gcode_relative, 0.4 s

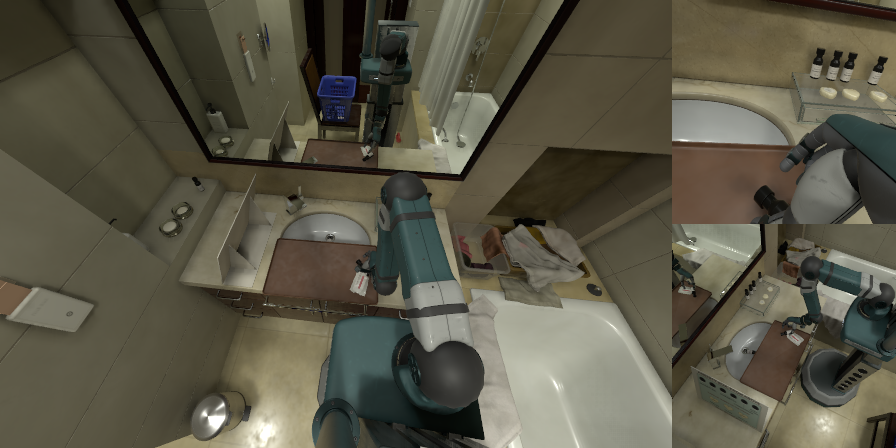R 449 131 859, 20 49 -85, 93 -37 0, 35, tips 15 12 125, 15 81 125, 6 44 74. Base. Head 8 55. Camera 12 183 1755, 57 8 -82, 14 -99 0

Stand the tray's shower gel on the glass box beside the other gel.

G91 G1 X5.1 Y-0.5 Z-4.2 A1.8 B-0.7 C-1.4 S28.3
M100 (thumb) -0.1 5.0 0.0
M100 (index) 0.0 -5.2 0.0
